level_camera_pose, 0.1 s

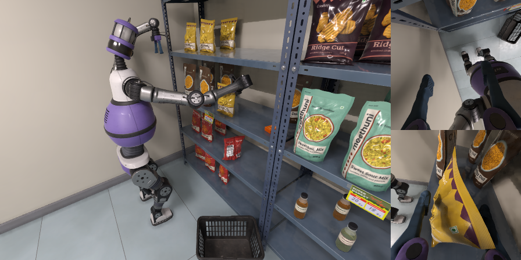R 209 408 1263, -33 52 79, 92 0 39, 100. L -316 136 1651, 0 100 0, 53 0 -85, 100. Camera 1482, -4 48 88, 100 8 0
R552602566467552579592500539100 L421534663500600500553500415100

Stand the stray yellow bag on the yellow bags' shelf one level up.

R552602566467552579592500538061
